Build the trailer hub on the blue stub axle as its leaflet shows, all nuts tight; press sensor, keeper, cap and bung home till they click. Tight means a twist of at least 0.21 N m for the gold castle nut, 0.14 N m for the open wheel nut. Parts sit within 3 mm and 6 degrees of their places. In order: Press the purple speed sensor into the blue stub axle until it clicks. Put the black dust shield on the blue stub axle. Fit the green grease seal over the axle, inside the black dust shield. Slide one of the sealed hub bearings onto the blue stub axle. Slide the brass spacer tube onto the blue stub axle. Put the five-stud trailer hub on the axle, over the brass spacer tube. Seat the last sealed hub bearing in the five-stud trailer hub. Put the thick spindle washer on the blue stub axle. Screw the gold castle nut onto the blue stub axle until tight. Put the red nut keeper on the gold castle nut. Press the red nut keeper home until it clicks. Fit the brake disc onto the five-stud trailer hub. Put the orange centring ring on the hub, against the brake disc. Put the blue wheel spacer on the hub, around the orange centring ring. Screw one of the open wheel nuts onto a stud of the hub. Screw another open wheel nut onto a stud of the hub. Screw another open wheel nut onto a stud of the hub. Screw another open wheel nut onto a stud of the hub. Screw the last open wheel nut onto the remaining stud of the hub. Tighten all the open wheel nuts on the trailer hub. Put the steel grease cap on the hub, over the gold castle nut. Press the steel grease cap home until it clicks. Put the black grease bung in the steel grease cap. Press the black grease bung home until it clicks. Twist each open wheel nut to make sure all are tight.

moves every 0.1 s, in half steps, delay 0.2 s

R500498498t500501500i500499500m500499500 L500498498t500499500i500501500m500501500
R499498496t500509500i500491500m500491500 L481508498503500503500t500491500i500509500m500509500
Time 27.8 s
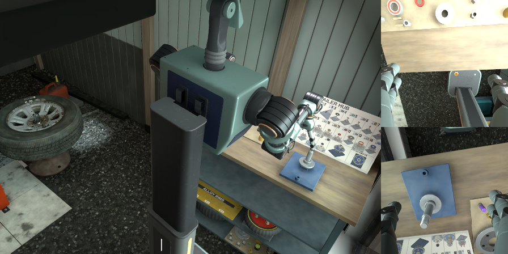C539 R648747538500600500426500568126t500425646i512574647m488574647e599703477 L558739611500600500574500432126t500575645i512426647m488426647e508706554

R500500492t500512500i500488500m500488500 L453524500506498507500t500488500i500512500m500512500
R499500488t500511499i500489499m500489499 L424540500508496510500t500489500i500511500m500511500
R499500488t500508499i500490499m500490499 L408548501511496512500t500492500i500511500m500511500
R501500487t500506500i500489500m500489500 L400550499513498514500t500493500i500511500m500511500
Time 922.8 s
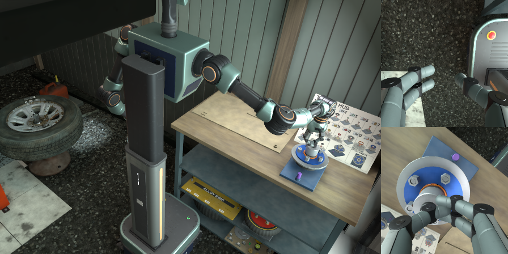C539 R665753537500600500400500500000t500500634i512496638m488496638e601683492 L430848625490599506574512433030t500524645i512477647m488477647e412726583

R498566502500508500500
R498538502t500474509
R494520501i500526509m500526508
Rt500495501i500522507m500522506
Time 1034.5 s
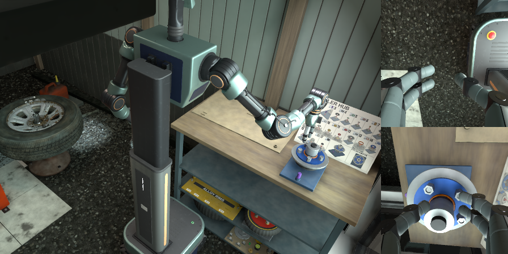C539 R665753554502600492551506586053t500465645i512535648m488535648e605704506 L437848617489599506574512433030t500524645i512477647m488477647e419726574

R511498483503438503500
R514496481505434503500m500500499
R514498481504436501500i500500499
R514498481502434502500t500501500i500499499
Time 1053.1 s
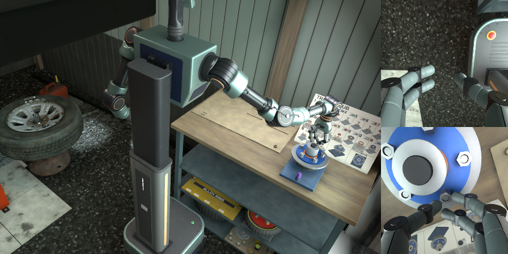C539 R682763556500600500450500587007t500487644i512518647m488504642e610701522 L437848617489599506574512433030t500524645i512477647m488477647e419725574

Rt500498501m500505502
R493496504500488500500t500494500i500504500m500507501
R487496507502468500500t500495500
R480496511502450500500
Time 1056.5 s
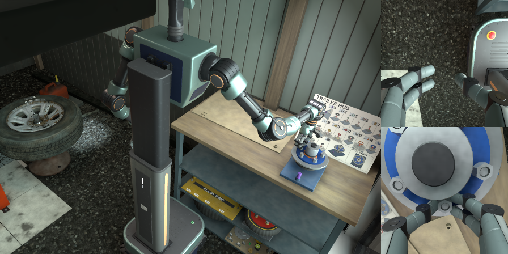C539 R664769556500600499417499445014t500484646i512515647m488515647e601709508 L437848617489599506574512433030t500524645i512477647m488477647e419725574

Rt500528484i500475489m500479489
Rt500527484i500476489m500480490
R498496498t500523487i500478490m500486494
R498496498502500500500m500487494
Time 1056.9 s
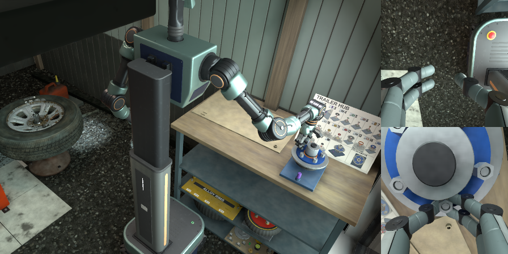C539 R664769556499600499417499445004t500489644i512513646m488508644e601709508 L437848617489599506574512433030t500524645i512477647m488477647e419726574

hold
Rt500522488i500478490
hold
hold
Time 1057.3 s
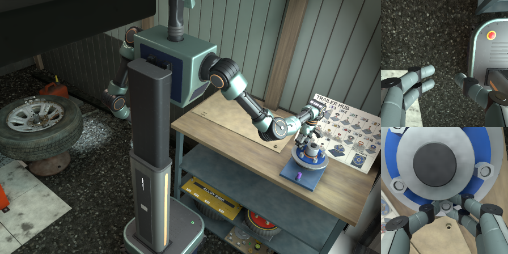C539 R664769556499600500417499445005t500489644i512513646m488508645e602708508 L437848617489599506574512433030t500524645i512477647m488477647e419726574

R498498498500508498500t500520489m500489495
R500500498500518498500t500521489m500487494
R500502498500524498500t500522487i500477489m500487493
R499502496500524498500t500524485i500476488m500485492
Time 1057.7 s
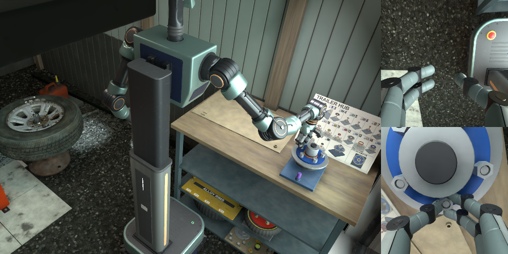C539 R664769556499600500416499446002t500490644i512513647m488505644e602708508 L437848617489599506574512433030t500524645i512477647m488477647e419725574

R499502496500524498500t500525485
R497502497500524498500
R497502497500524498500t500525485
R497502497500524500500
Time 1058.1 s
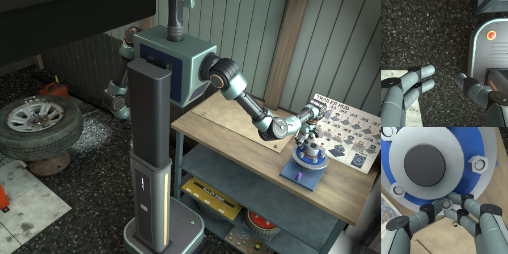C539 R664769556499600500408499460003t500490644i512513647m488506644e602708508 L437848617489599506574512433030t500524645i512477647m488477647e419726574

R497502497500526500500
R497502497500524500500
R497502497500516498500t500528483i500473487m500483491
Rt500529482i500471486m500482491
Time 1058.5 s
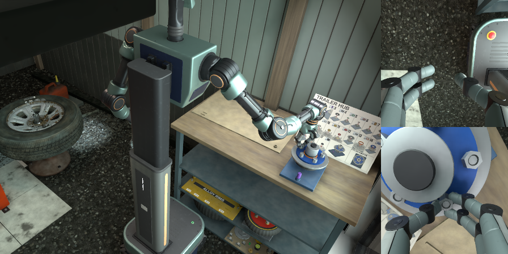C539 R664769556499600500403499475004t500489644i512514647m488506644e602708508 L437848617489599506574512433030t500524645i512477647m488477647e419726574

R497502495t500530481i500469484m500483491
Rt500529482i500467483m500496498
Rt500521488i500474489m500501501
R495492497500500500500t500505498i500491498m500501501
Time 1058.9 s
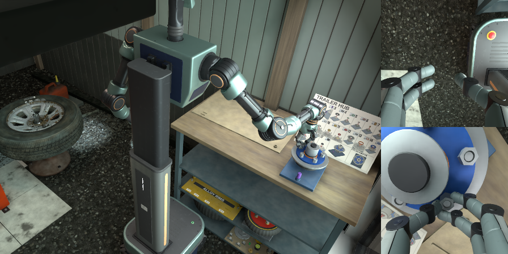C539 R665769556500600500402500482000t500490644i512517648m488496639e602708507 L437848617489599506574512433030t500524645i512477647m488477647e419726574

R496480499t500494502i500501501m500502501
R496472499t500493502i500503500m500503501
R498470498t500494501i500503500m500504501
R498478498500500500500t500497500i500502499m500503500
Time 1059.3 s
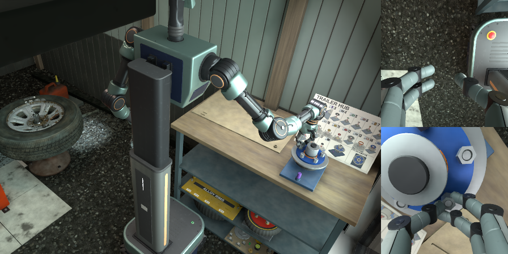C539 R664768556499600500402499482000t500492643i512517648m488495639e602708507 L437848617489599506574512433030t500524645i512477647m488477647e419726574

R498482500t500497501i500499499m500510503
Rt500497501i500498499m500513505
Ri500497499m500513505
Rt500498501m500510504
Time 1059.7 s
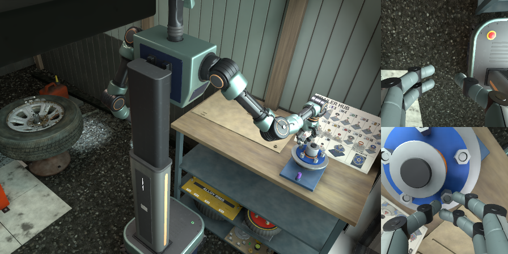C539 R664763556499600500402499482006t500487644i512519648m488500640e603706506 L437848617489599506574512433030t500524645i512477647m488477647e419725574

hold
R498492498t500495501i500503500m500508502
R498466498t500495500i500504500
R500440498500504500500
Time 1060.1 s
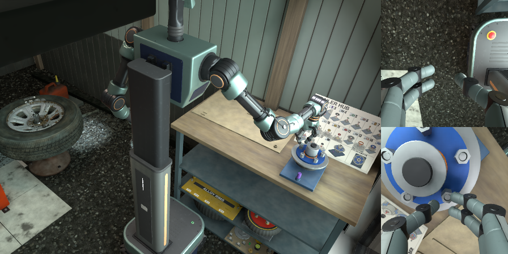C539 R664763556499600500402499482014t500484645i512517647m488514646e603706506 L437848617489599506574512433030t500524645i512477647m488477647e419725574

R502442489500520500500m500503500
R502462483500540500500t500499500
R502482481500556500500
R503494485500566500500
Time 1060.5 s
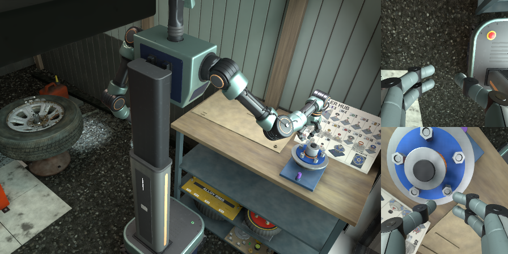C539 R665754555499600500401500488024t500479645i512520647m488520647e605702503 L437848617489599506574512433030t500524645i512477647m488477647e419725574

R503498485500568500500
R505498485500568500500
R504496483500568500500
R504498481500568500500
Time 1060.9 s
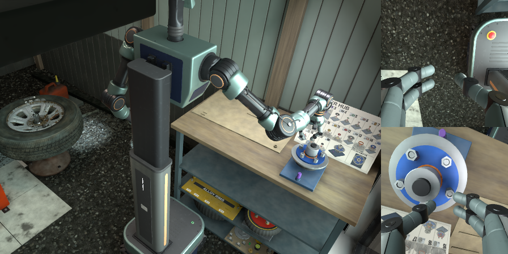C539 R666752552499600500405499532025t500479645i512520647m488521647e606699500 L437848617489599506574512433030t500524645i512477647m488477647e419726574

R504498479498568500500
R506496480498568500500
R506498480500568500500
R504498481500568500500
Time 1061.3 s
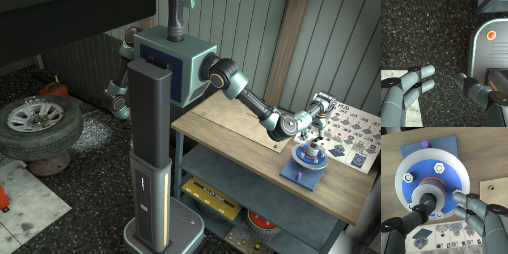C539 R667752548499600500431500573025t500479645i512520647m488521647e607697497 L437848617489599506574512433030t500524645i512477647m488477647e419726574

R504498481500570500500
R504496483500570500500
R504496481500568500500
R504498481500568500500
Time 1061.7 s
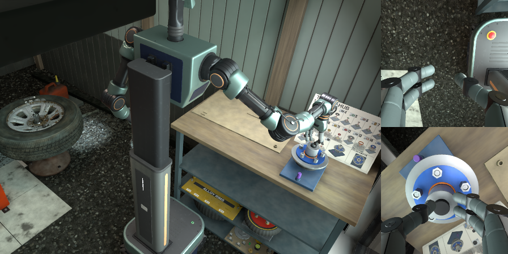C539 R669752544499600500474500597025t500479645i512520647m488521647e607695494 L437848617489599506574512433030t500524645i512477647m488477647e419725574

R504498481500568500500
R506496480500568498500
R504498481498568498500
R504498483500568500500
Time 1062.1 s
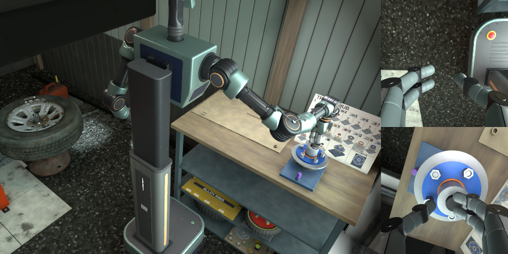C539 R670752540499600501523500597025t500479645i512520647m488521647e607692491 L437848617489599506574512433030t500524645i512477647m488477647e419726574

R504496483500568500500
R504496481500566500500
R504498481500568500500
R504498483500568500500
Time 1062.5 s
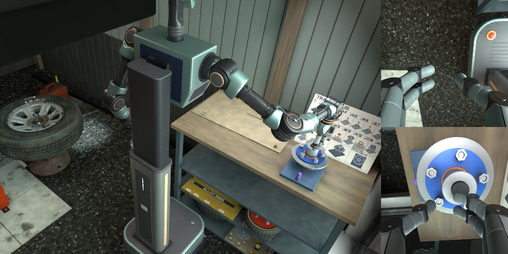C539 R672752536500600500566500575025t500479645i512520647m488521647e608689489 L437848617489599506574512433030t500524645i512477647m488477647e419725574

R503498487500568500500
R501500487500568500500
R503510485500558500500
R504524483498546500500
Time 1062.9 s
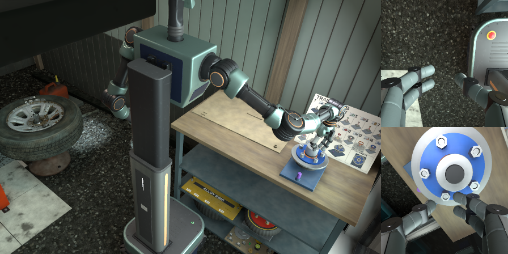C539 R673752533500600500594500534025t500479645i512520647m488521647e608687487 L437848617489599506574512433030t500524645i512477647m488477647e419726574

R501542487500526500500
R499550496
R498534500
hold
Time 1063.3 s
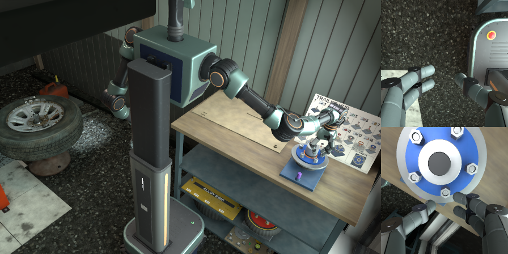C539 R674758530499600500600501502025t500479645i512520647m488521647e607689488 L437848617489599506574512433030t500524645i512477647m488477647e419726574

hold
hold
hold
R496512499
R494528499500502500500
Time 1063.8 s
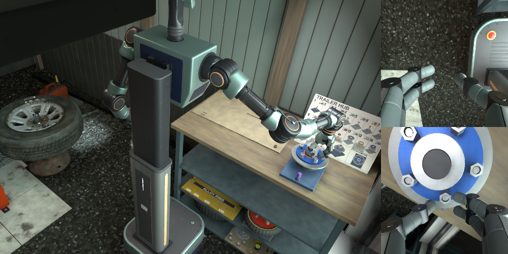C539 R674762530500600500600500502025t500479645i512520647m488521647e606693490 L437848617489599506574512433030t500524645i512477647m488477647e419725574

R494534499
R496526501
R498514500
hold
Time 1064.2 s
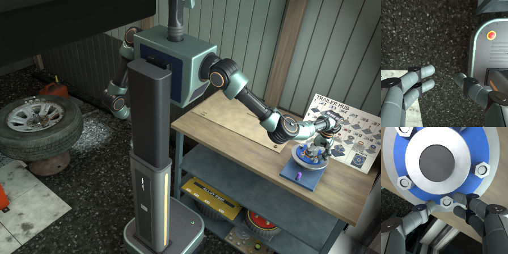C539 R674767529499600500600501501025t500479645i512520647m488521647e605695491 L437848617489599506574512433030t500524645i512477647m488477647e419726574

hold
hold
Rt500508500i500495500m500491500
Rt500510500m500490500
Rt500505500i500494500m500495500
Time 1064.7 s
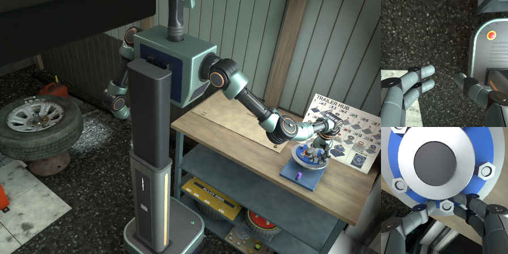C539 R674769529500600500600500501024t500479645i512520647m488520647e605697492 L437848617489599506574512433030t500524645i512477647m488477647e419726574

Rt500502500i500499500m500498500
Rt500513494i500489496m500490496
Rt500526485i500479490m500479490
Rt500526485i500478490m500480490
Rm500482491
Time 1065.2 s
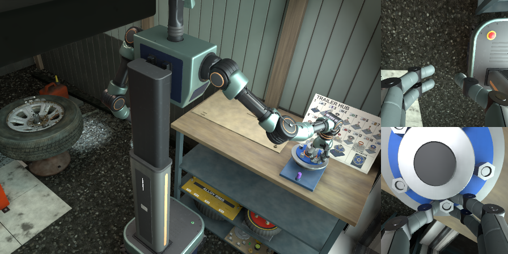C539 R674769529500600500600500501010t500487645i512515647m488512646e605697492 L437848617489599506574512433030t500524645i512477647m488477647e419726574

Rt500524486i500478490m500482491
Rt500526485i500477489m500480490
R498496500498506500500t500529482i500474487m500477488
R498496500498518500500t500532479i500471485m500474486
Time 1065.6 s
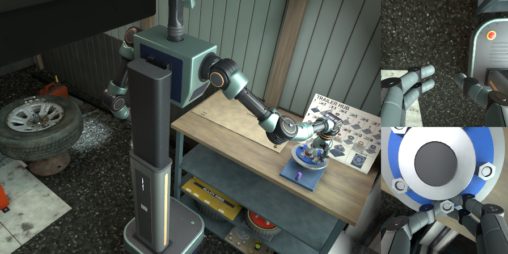C539 R674769529500600500600500501006t500489644i512515646m488509645e605697492 L437848617489599506574512433030t500524645i512477647m488477647e419726574

R498496500500526500500t500532478
R498498500502526500500t500531479m500477486
R507504503500526502500t500526484i500473487m500497499
R507504503498528502500t500522487i500475488m500502502
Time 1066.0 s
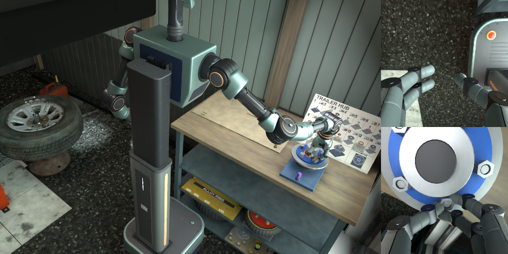C539 R673768529500600500600500492000t500493642i512515646m488491637e605696491 L437848617490599506574512433030t500524645i512477647m488477647e419725574

R507504503498528502500t500520489i500476489m500504503
R505504503498526502500t500518490i500478490m500505503
R508504500497522503500t500517491i500481492m500505503
Rt500516492i500481493
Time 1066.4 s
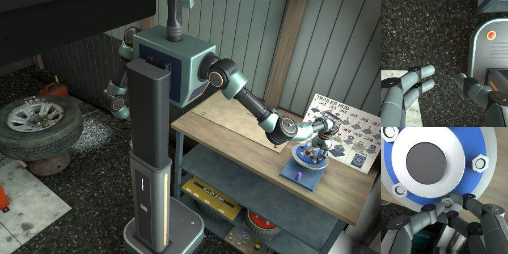C539 R672768529501600501597500475000t500493643i512515646m488491637e605696491 L436848617490599506574512433030t500524645i512477647m488477647e419725574

Ri500481493m500504503
Rt500515493i500482493
Rt500514493i500483493m500505503
R504496501t500507497i500491497m500502501
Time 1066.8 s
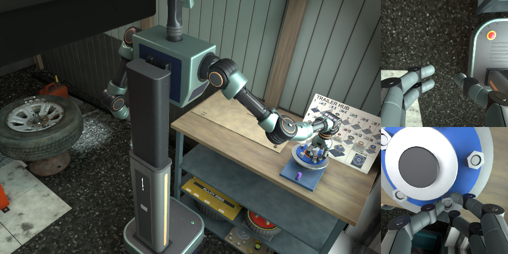C539 R673768529500600500595500468000t500492643i512516647m488493639e605696491 L436848617490599506574512433030t500524645i512477647m488477647e419726574

R499480496t500501500i500499500m500500499
R495468495t500499500i500501500m500500499
R496464499t500498499i500502500m500502500
R494474499t500497500m500507502
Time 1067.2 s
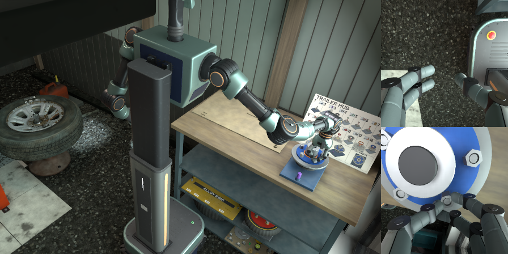C539 R673767529500600500594500467000t500491644i512517648m488494639e605695490 L437848617489599506574512433030t500524645i512477647m488477647e419726574

R494484499t500496501i500498499m500513505
Rt500496501m500515506
Rt500497501m500513505
Rt500498501m500509504
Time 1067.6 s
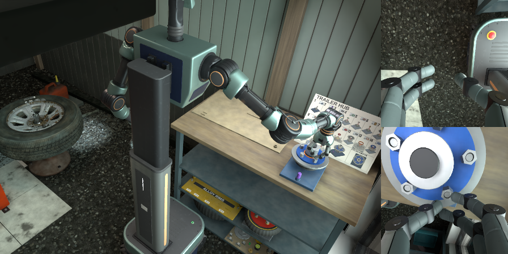C539 R672762529500600500594500466004t500488644i512517647m488502641e606691487 L437848617489599506574512433030t500524645i512477647m488477647e419725574

Rt500498501i500499500
R498498500
R493498504500510500500t500493500i500505500m500508500
R481498506500528500500m500507500
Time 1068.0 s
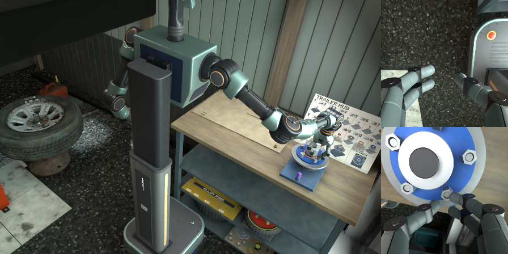C539 R672762529500600500594500466012t500485645i512515647m488513646e606691487 L437848617489599506574512433030t500524645i512477647m488477647e419725574

R471496508500546498500t500495500i500505500m500506500
R463498510500558498500
R462498514500564500500
R463498520502566500500
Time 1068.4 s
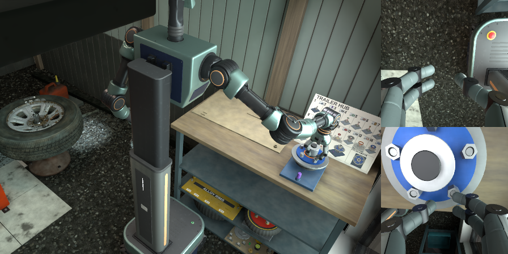C539 R669762530500600500584500445024t500479645i512520647m488520646e605689485 L437848617489599506574512433030t500524645i512477647m488477647e419726574

R469498527500568500500
R474500532500568500500
R481500533500562500500
R485500526500550500500
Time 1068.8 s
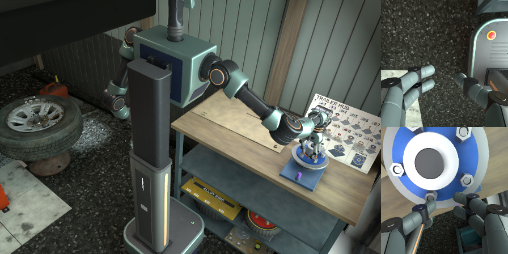C539 R662763535500600500549500413025t500479645i512520647m488520646e604687482 L437848617489599506574512433030t500524645i512477647m488477647e419725574

R487498517500534500500
hold
hold
hold
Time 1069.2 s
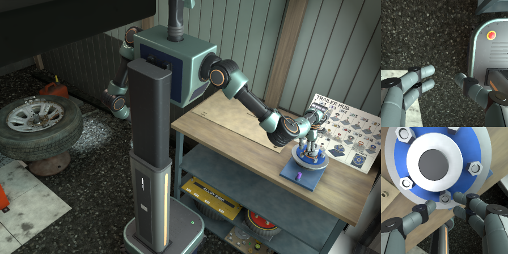C539 R659763540500600500520500402025t500479645i512520647m488520646e603692484 L437848617489599506574512433030t500524645i512477647m488477647e419726574

R496512501500502500500
R497526503500504500500
R497530505
R497524503
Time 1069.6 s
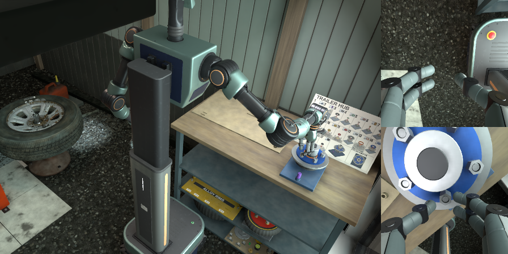C539 R659765540500600500519500402025t500479645i512520647m488520646e603693485 L437848617489599506574512433030t500524645i512477647m488477647e419725574

R496514501
hold
hold
hold
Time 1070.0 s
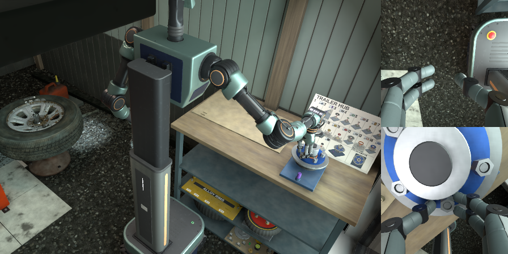C539 R659769540500600500518500402025t500479645i512521647m488520646e601698487 L437848617489599506574512433030t500524645i512477647m488477647e419725574

Rt500508500i500491500m500492500
Rt500504499i500497499m500497499
R500498500t500515494i500487496m500488496
Rt500527486i500477490m500479491
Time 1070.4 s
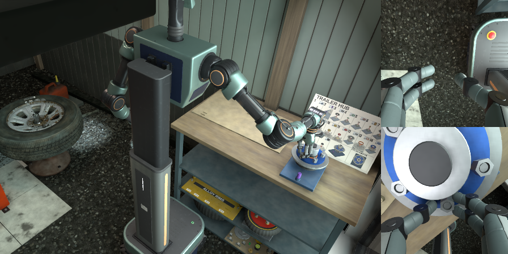C539 R659769540500600500518500402018t500482645i512518647m488517647e601698487 L437848617489599506574512433030t500524645i512477647m488477647e419725574

Rt500532480i500472486m500473487
Rt500528482m500480490
Rt500528482i500471486m500479490
Rt500526484i500473486m500482491
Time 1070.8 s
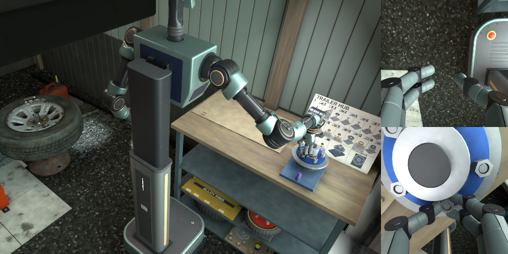C539 R659769540500600499518499402004t500490642i512515646m488509643e601698487 L437848617489599506574512433030t500524645i512477647m488477647e419726574

Rt500523487i500475488m500484493
Rt500519490i500478490m500487494
hold
hold
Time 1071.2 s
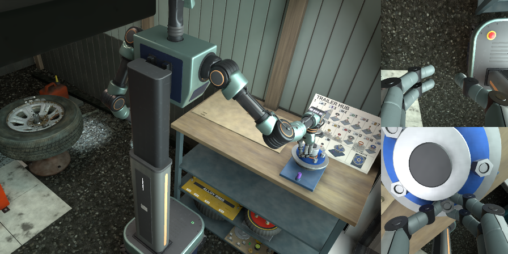C539 R659769540500600499518499402005t500490643i512515646m488509644e601698488 L437848617489599506574512433030t500524645i512477647m488477647e419725574

R498498500502506500500
R498498502502516500500i500480491
R500498502502524500500t500522487i500477489m500485493
R500498500502524500500t500520488i500479490m500486493
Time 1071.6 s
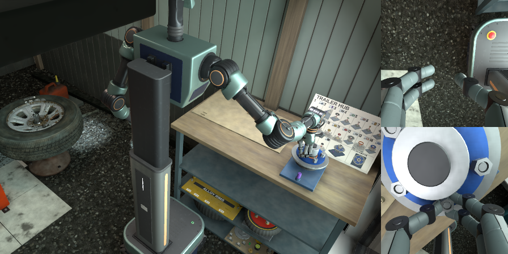C539 R659769540500600499515499401003t500491642i512515646m488508644e601698488 L437848617490599506574512433030t500524645i512477647m488477647e419725574

R500498500500524500500t500523485i500476488m500483491
R500498500500524500500t500526483i500473487m500480490
R500498500502524500500t500528482i500472486m500479489
R500498498502522498500t500528481
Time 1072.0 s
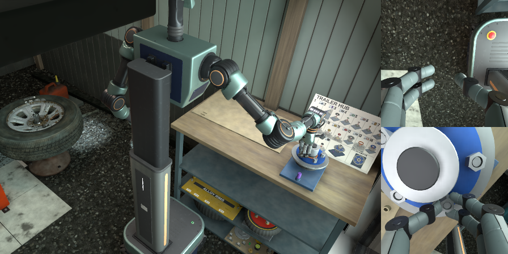C539 R659769540500600499498499400004t500490643i512515646m488508644e601698488 L437848617489599506574512433030t500524645i512477647m488477647e419726574

R500500498500518498500
hold
hold
R500482498t500516491i500485494m500485494
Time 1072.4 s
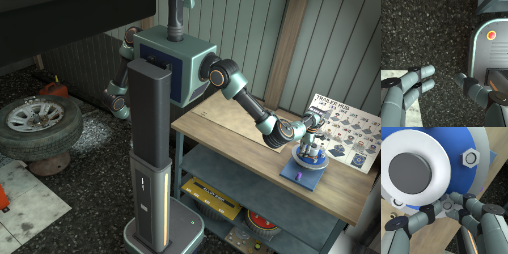C539 R659769541500600499485499401005t500490643i512515646m488508644e601699488 L437848617489599506574512433030t500524645i512477647m488477647e419725574

R500468498t500508496i500492497m500494497
R500460498502502500500t500501500i500499500m500500499
R500466498502502498500m500502500
R498480500m500504502
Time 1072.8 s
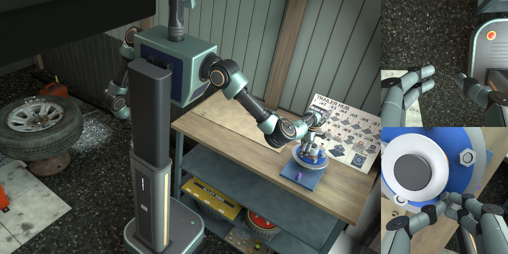C539 R659766540499600499485499401000t500494641i512514646m488506644e602697487 L437848617489599506574512433030t500524645i512477647m488477647e419726574

Rt500495502i500501500m500505502
Rt500495502m500505502
Rm500504502
R498496500t500497501m500503501
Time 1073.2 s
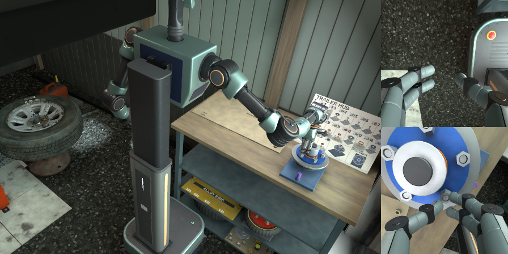C539 R659762540500600500484500401006t500489643i512514647m488510645e603693485 L437848617489599506574512433030t500524645i512477647m488477647e419725574

Rt500498501m500502501
R498492500t500494501i500504500m500506500
R498466500t500493501i500506500m500507500
R500440500500496500500m500506500
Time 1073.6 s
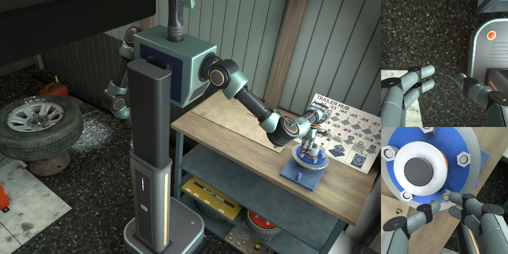C539 R659762540500600500484500401012t500485645i512515646m488514646e603693485 L437848617489599506574512433030t500524645i512477647m488477647e419726574

R508446500500478500500
R516466501500458500500
R516486501500442500500
R516494501500434500500
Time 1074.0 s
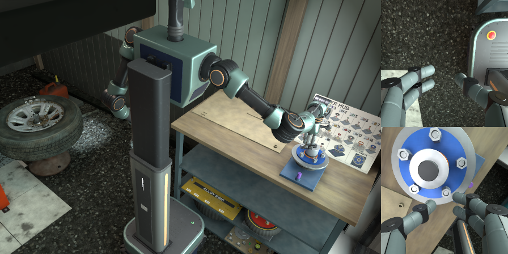C539 R661753540500600500494500400024t500479646i512520647m488520646e606686483 L437848617489599506574512433030t500524645i512477647m488477647e419725574

R516498501500432500500
R518498500500432500500
R520498500500432500500
R520498500500430500500
